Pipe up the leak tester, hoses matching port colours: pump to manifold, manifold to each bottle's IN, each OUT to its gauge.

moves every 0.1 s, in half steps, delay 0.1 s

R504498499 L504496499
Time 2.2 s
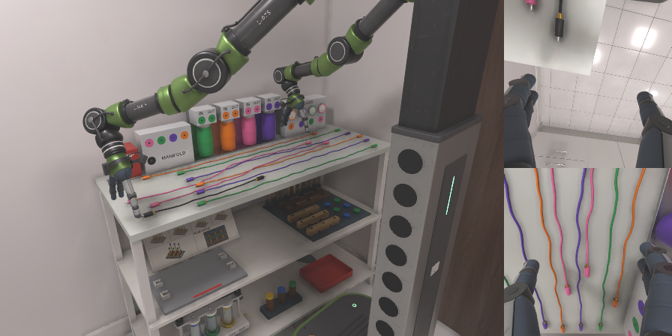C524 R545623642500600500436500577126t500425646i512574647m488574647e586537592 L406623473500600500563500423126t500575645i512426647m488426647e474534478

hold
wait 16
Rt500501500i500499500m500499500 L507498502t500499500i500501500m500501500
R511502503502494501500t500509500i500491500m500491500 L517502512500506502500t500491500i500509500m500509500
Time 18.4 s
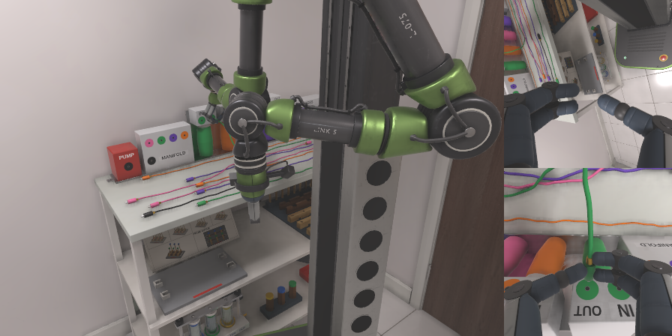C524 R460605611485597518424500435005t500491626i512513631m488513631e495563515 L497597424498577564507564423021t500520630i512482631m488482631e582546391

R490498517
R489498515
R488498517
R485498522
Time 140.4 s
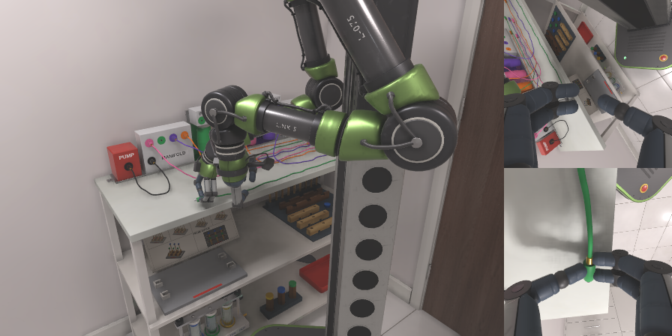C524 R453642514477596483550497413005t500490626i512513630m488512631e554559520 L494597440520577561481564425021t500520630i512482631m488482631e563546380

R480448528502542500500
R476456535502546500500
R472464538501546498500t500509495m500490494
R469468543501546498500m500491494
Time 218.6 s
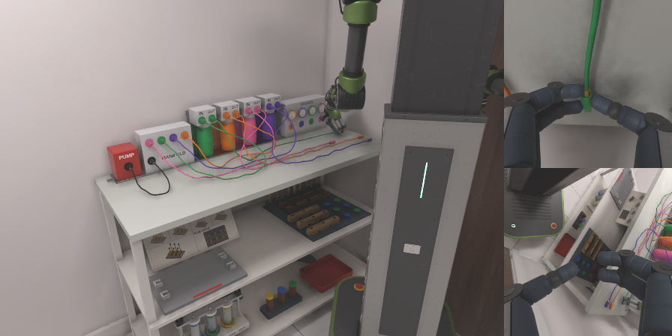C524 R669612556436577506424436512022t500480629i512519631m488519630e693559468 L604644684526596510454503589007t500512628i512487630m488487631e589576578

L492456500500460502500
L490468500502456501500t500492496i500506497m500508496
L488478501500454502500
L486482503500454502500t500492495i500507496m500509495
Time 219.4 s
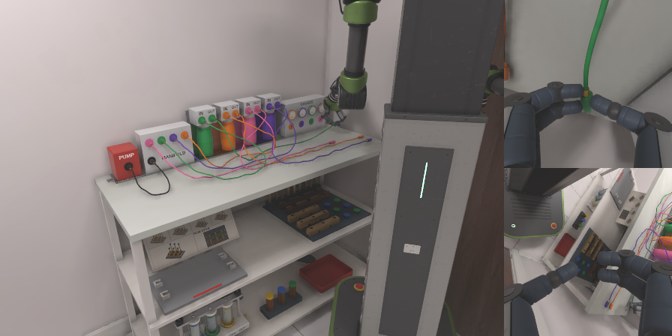C524 R669612556436577507424436512022t500480629i512519631m488519630e693559468 L599636686515596522415502552006t500510628i512487630m488487631e591576580

L481494507499454502500
L479496507499454502500
L477496508499454502500t500489493i500510494m500512493
L477496506499454502500
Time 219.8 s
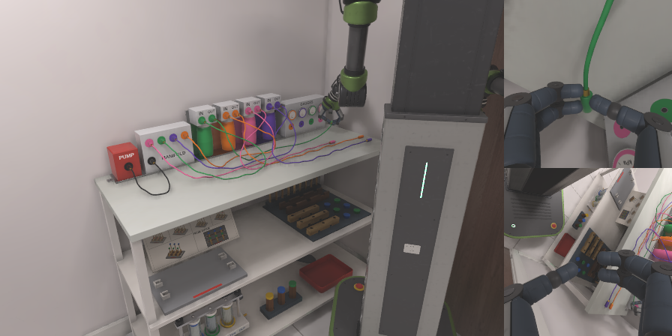C524 R669612556436577507424436512022t500480629i512519631m488519630e693559468 L595635687507597524403501526006t500510627i512487630m488487631e592574585

L476496502498454500500
L474496496496452501500t500488492i500512493m500513492
L473494490496452501500
L472494486496454501500
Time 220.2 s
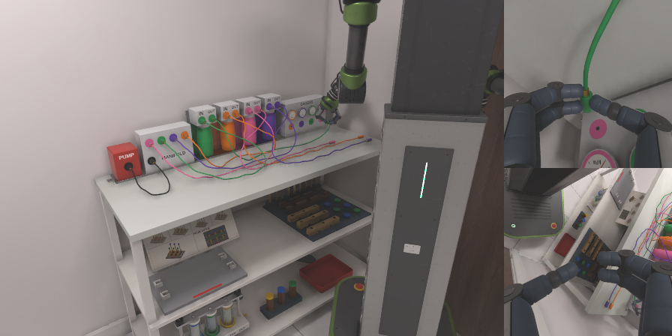C524 R669612556436577507424436512022t500480629i512519631m488519630e693559468 L591635687500597524400500497005t500509627i512487630m488487631e593573590

L469496481498454500500
L468498477498454500500
L467500483498456500500
L469504493498462500500
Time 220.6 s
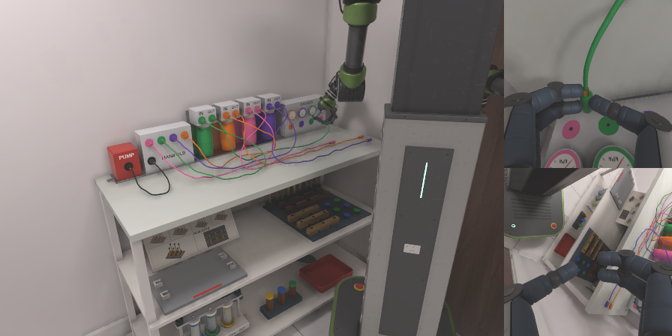C524 R669612556436577507424436512022t500480629i512519631m488519630e693559468 L585635684493597522405500469005t500509627i512487630m488487631e592572593

L474506504498470499500
L480506509498480499500
L488502509
L495502503500496500500
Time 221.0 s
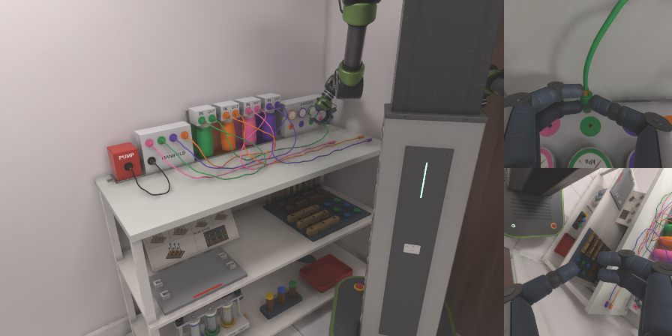C524 R669612556436577507424436512022t500480629i512519631m488519630e693559468 L581636686491598519410500456005t500509627i512487630m488487631e592570598

hold
L500498498
hold
L498498499
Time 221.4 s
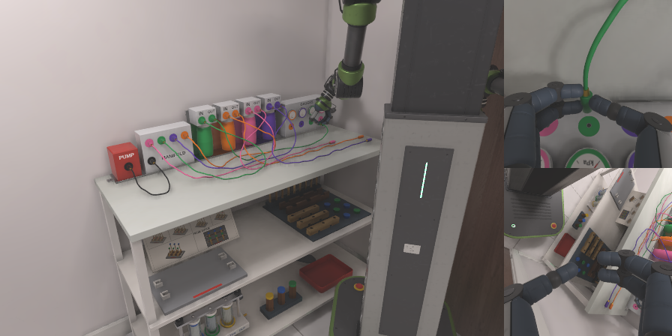C524 R669612556436577507424436512022t500480629i512519631m488519630e693559468 L581636686490598519410500456005t500509627i512487630m488487631e592570598

L493498506
L487498515
L483498523502500501500
L481498523
L484498518
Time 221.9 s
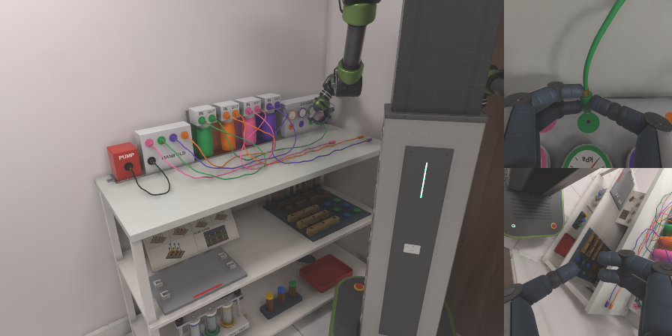C524 R669612556436577507424436512022t500480629i512519631m488519630e693559468 L579636689490598520410500456005t500509627i512487630m488487631e591568601

L487498515
L489498513
L489498515
L486498518
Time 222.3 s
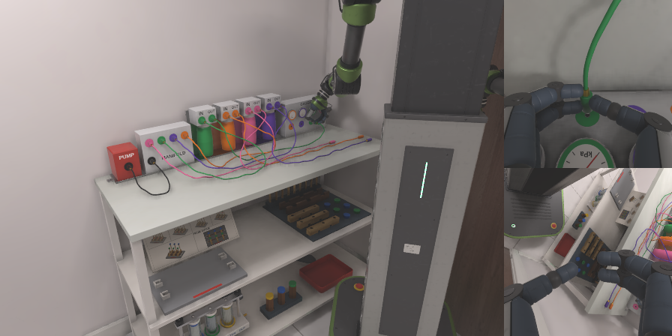C524 R669612556436577507424436512022t500480629i512519631m488519630e693559468 L577636692490597520410500456005t500509627i512487630m488487631e591567604

L485498522
L480498528
L476496535
L477496532
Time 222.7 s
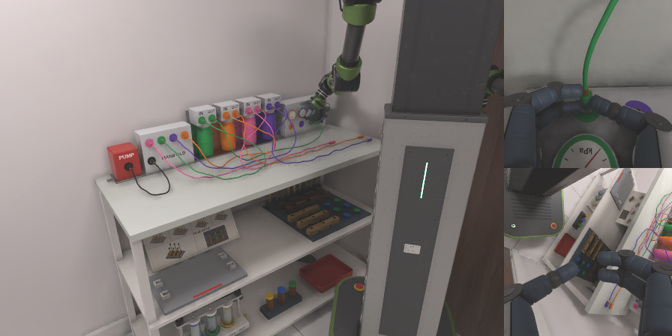C524 R670612555436577507424436512022t500480629i512519631m488519630e693559468 L575636694490598520410500456005t500509626i512487630m488487631e590564608

L483496525
L491496513
L500496500
L503496495
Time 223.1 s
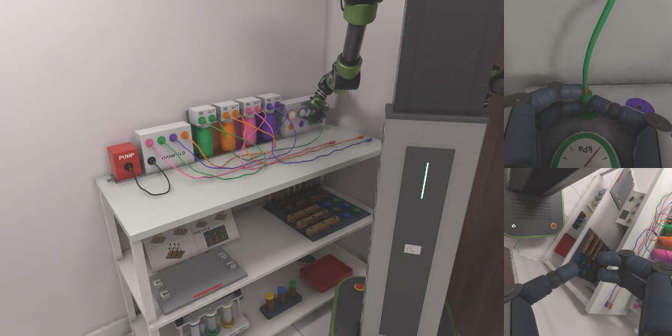C524 R670612555436577507424436512022t500480629i512519631m488519630e694559468 L575636695490597520410500456005t500509626i512487630m488487631e590565607

L504496493
L502496493
hold
Lt500489494i500512494
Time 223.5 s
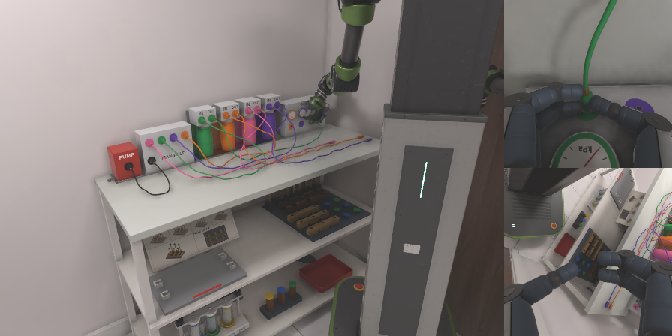C524 R669612556436577506424436512022t500480629i512519631m488519630e693559468 L575636694490597520410500456005t500509626i512487631m488487631e590566606

Lt500488493i500512493
Li500513493m500514492
hold
Lt500493496i500509495m500510494
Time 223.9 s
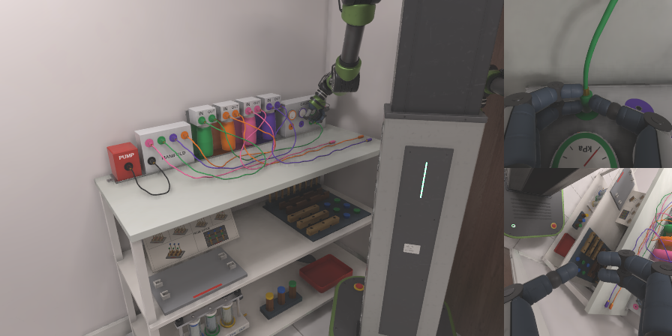C524 R669612556436577506424436512022t500480629i512519631m488519630e694559468 L575636694490597520410500455005t500509626i512487631m488487632e590566606

Lt500503500i500501498m500501497
Lt500510503i500495500m500495499
Lt500511503i500494500m500494499
Lt500510503i500494500m500493500
Lt500504501i500497500m500497500
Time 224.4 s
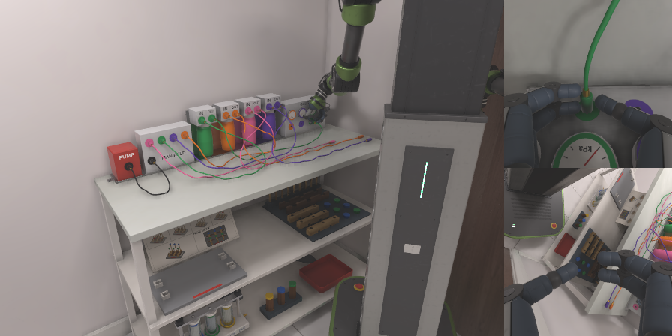C524 R669612556436577507424436512022t500480629i512519631m488519630e694559468 L575636694490597520410500455021t500519629i512482631m488482630e590566606

hold
L501496498t500499500
L506482490500504500500i500501500
L510468481500510500500
